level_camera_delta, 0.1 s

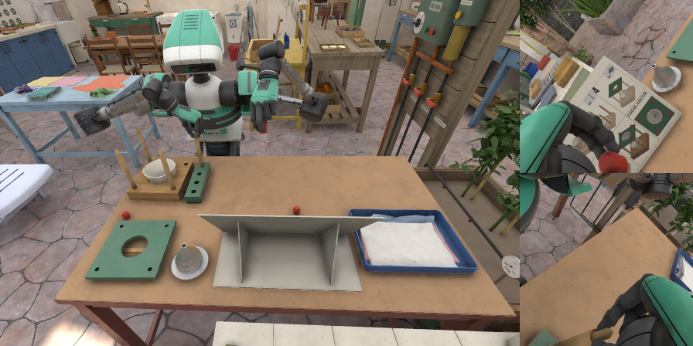R -270 485 841, -1 100 0, 99 1 16, 0, tips 15 36 124, 16 57 125, 6 44 71, -10 41 62, -21 39 56. L -4 370 683, 9 99 -15, 35 11 93, 17, tips 16 -29 124, 24 -60 125, 6 -61 125, -10 -43 56, -22 -42 51. Base. Camera 696, -2 63 77, 100 3 0

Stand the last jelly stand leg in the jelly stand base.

R500500500t501511497i501491497m500500497r500500499l501500499 L500500500500500500485t501480494i498509497m500511495r500500500l500500500 B500500500
